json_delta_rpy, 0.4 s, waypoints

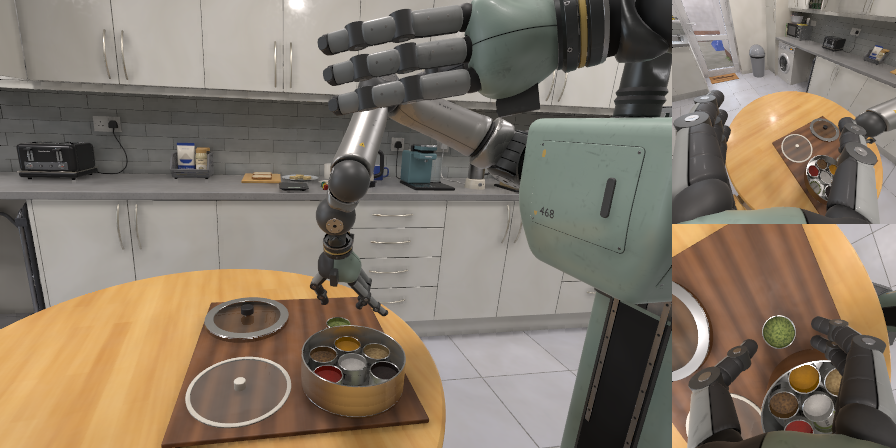R 469 -237 861, -16 -31 -94, -91 41 2, 62, tips 0 -41 145, 23 39 147, 0 39 147, -23 97 134. L 538 158 1287, 77 -60 -23, -61 -79 0, 126, tips 0 76 145, 23 -74 147, 0 -74 147, -23 -74 147. Base. Camera 650 519 1249, -20 -94 -26, -98 20 3

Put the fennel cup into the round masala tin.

{"right": {"position": {"x": 1.9, "y": -10.6, "z": -18.0}, "rotation": {"roll": -0.1, "pitch": -1.0, "yaw": 7.1}, "thumb": {"thumb_x": 0.0, "thumb_y": 0.2, "thumb_z": 0.0}, "index": {"index_x": 0.0, "index_y": -0.1, "index_z": 0.1}, "middle": {"middle_x": 0.0, "middle_y": 0.6, "middle_z": -0.4}, "ring": {"ring_x": 0.0, "ring_y": 4.0, "ring_z": -3.0}}, "left": {"position": {"x": 0.2, "y": -0.3, "z": 0.1}}, "base": {"forward": -0.3, "left": -0.3, "turn_left": 0.0}}
